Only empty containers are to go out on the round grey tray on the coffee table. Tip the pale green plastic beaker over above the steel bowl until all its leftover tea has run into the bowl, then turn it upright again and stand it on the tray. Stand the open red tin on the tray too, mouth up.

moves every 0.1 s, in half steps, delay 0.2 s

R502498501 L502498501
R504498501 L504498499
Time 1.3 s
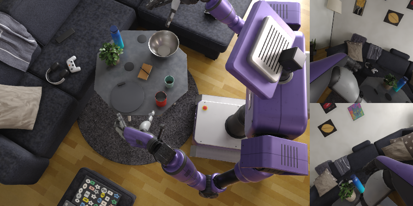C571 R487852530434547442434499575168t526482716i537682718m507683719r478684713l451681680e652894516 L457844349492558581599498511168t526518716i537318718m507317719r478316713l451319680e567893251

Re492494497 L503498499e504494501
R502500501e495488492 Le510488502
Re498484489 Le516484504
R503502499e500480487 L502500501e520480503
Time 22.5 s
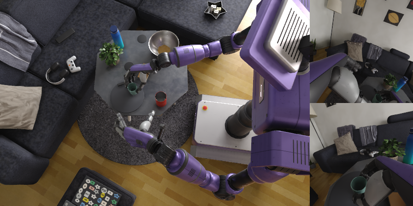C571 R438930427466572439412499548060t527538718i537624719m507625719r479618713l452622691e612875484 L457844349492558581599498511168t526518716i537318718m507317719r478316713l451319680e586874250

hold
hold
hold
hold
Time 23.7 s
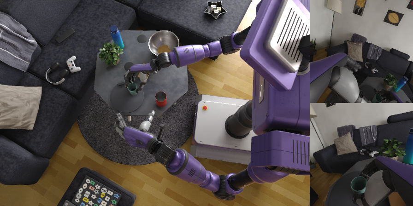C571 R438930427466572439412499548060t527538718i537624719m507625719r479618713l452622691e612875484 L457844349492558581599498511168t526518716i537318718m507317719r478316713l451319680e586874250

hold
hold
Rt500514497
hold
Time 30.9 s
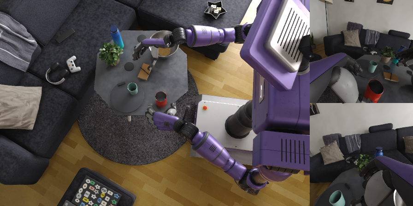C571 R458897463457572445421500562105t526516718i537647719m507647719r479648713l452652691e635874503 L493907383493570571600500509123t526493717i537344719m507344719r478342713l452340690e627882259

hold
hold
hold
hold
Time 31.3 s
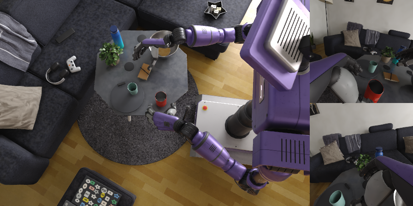C571 R458897463457572445421500562105t526516718i537647719m507647719r479648713l452652691e635874503 L493907383493570571600500509123t526493717i537344719m507344719r478342713l452340690e627882259

hold
hold
hold
hold
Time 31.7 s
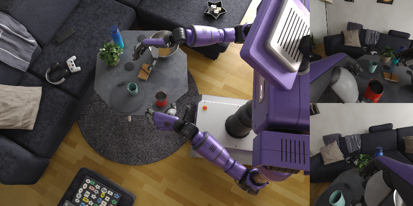C571 R458897463457572445421500562105t526516718i537647719m507647719r479648713l452652691e635874503 L493907383493570571600500509123t526493717i537344719m507344719r478342713l452340690e627882259

hold
hold
hold
hold
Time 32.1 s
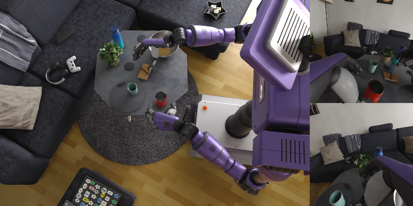C571 R458897463457572445421500562105t526516718i537647719m507647719r478648713l452652691e635874503 L493907383493570571600500509123t526493717i537344719m507344719r478342713l452340690e627882259

hold
hold
hold
hold
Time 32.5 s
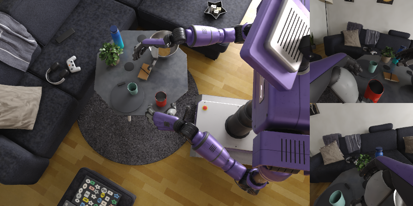C571 R458897463457572445421500562105t526516718i537647719m507647719r479648713l452652691e635874503 L493907383493570571600500509123t526493717i537344719m507344719r478342713l452340690e627882259

hold
hold
hold
hold
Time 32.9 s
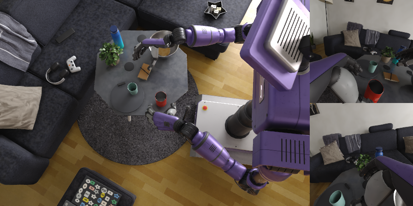C571 R458897463457572445421500562105t526516718i537647719m507647719r479648713l452652691e635874503 L493907383493570571600500509123t526493717i537344719m507344719r478342713l452340690e627882259

hold
hold
hold
hold
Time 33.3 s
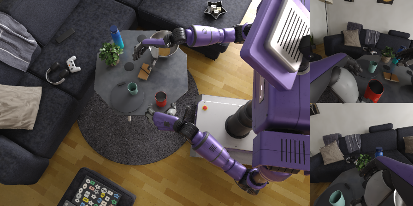C571 R458897463457572445421500562105t526516718i537647719m507647719r479648713l452652691e635874503 L493907383493570571600500509123t526493717i537344719m507344719r478342713l452340690e627882259

hold
hold
hold
hold
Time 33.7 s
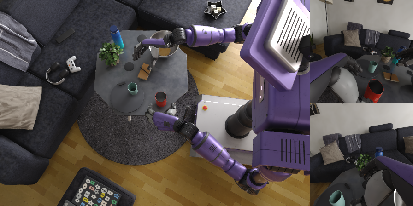C571 R458897463457572445421500562105t526516718i537647719m507647719r479648713l452652691e635874503 L493907383493570571600500509123t526493717i537344719m507344719r478342713l452340690e627882259

hold
hold
hold
hold
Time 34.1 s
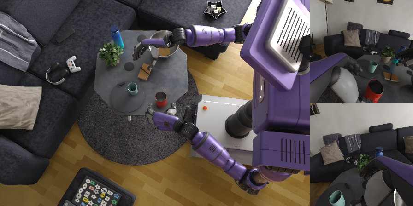C571 R458897463457572445421500562105t526516718i537647719m507647719r479648713l452652691e635874503 L493907383493570571600500509123t526493717i537344719m507344719r478342713l452340690e627882259

hold
hold
hold
hold
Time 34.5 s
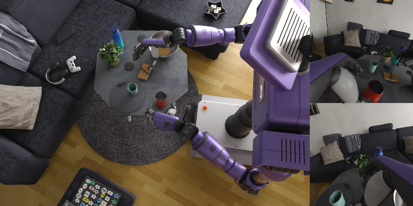C571 R458897463457572445421500562105t526516718i537647719m507647719r479648713l452652691e635874503 L493907383493570571600500509123t526493717i537344719m507344719r478342713l452340690e627882259

hold
hold
hold
hold
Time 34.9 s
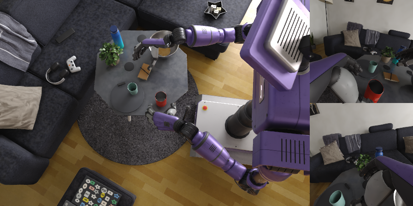C571 R458897463457572445421500562105t526516718i537647719m507647719r479648713l452652691e635874503 L493907383493570571600500509123t526493717i537344719m507344719r478342713l452340690e627882259

hold
hold
hold
hold
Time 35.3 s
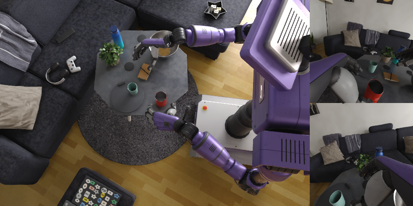C571 R458897463457572445421500562105t526516718i537647719m507647719r479648713l452652691e635874503 L493907383493570571600500509123t526493717i537344719m507344719r478342713l452340690e627882259

hold
hold
hold
hold
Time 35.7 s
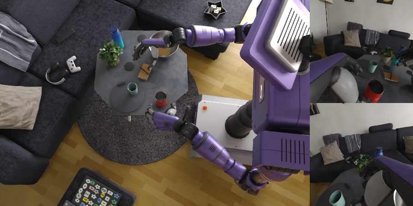C571 R458897463457572445421500562105t526516718i537647719m507647719r479648713l452652691e635874503 L493907383493570571600500509123t526493717i537344719m507344719r478342713l452340690e627882259

hold
hold
hold
hold
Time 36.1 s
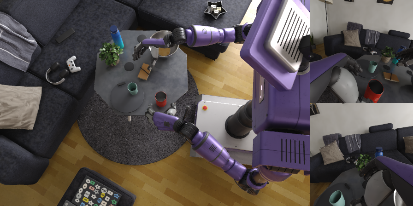C571 R458897463457572445421500562105t526516718i537647719m507647719r479648713l452652691e635874503 L493907383493570571600500509123t526493717i537344719m507344719r478342713l452340690e627882259

hold
L502498501i500501500r500501500
L502502507e482500498
L502510513t500496500i500504500m500503500r500504500l500503501e477500498
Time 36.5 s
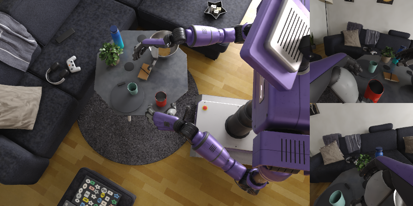C571 R458897463457572445421500562105t526516718i537647719m507647719r479648713l452652691e635874503 L493907383493570571600500509123t526493717i537344719m507344719r478342713l452340690e627882259

L499522525t500495500i500501500m500501500e471500502
L497534537t500496500i500503500m500503500r500503500l500505501e461500503
L497542548t500497500m500501500r500504500e459502508
L498546552t500493500i500505500m500503500r500505500l500504500e457502514
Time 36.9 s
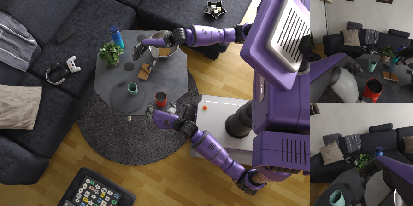C571 R458897463457572445421500562105t526516718i537647719m507647719r479648713l452652691e635874503 L493912389494570571600500509117t526488717i537346719m507346719r478346713l452344691e622881258

L499544549t500495500i500505500m500505500r500505500l500503500e458500515
L498536542t500495500i500505500m500505500r500505500l500505500e456498510
L499528532t500497500i500505500m500505500r500504500e466500511
L500520523t500496500i500505500m500505500r500505500l500505500
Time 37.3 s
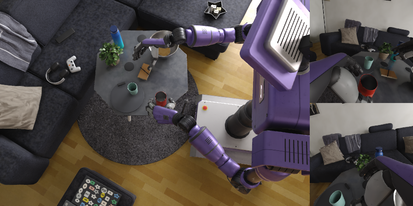C571 R458897463457572445421500562105t526516718i537647719m507647719r479648713l452652691e635874503 L492922399494570571600500509105t527483717i536352719m507351719r478352713l452350691e614881260

L503514516t500496500i500505500m500505500r500504500
L500508511i500504500m500505500r500503500
Lt500497500i500502500m500501500
Lt500492500i500504500m500502500
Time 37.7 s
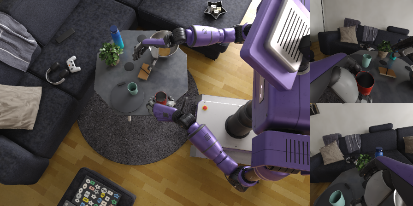C571 R458897463457572445421500562105t526516718i537647719m507647719r479648713l452652691e635874503 L491926403494570571600500509095t527478717i536359719m507357719r478358713l452355691e613882263

Lt500498500i500502500
Lt500502500i500499500
hold
hold
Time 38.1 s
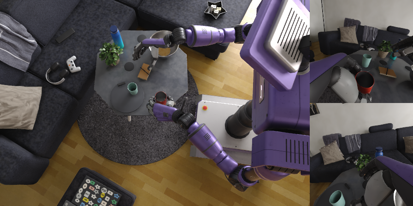C571 R458897463457572445421500562105t526516718i537647719m507647719r479648713l452652691e635874503 L491926403494570571600500509089t527475717i536361719m507359719r478358713l452355691e613882264

hold
Lt500495500i500505500m500505500r500505500l500505500
hold
Li500505500m500505500r500505500l500505500
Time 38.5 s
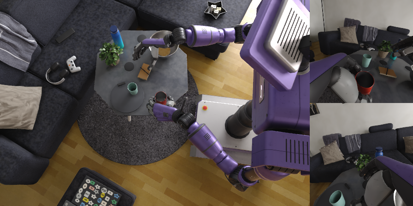C571 R458897463457572445421500562105t526516718i537647719m507647719r479648713l452652691e635874503 L491926403494570571600500509090t527476717i536360719m507360719r478359713l452356691e613882264

Lt500496500i500505500m500505500r500505500l500505500
Li500505500m500505500r500505500l500505500
Lt500497500i500505500m500505500r500505500l500505500
Lt500501500i500499500m500505500r500505500l500505500
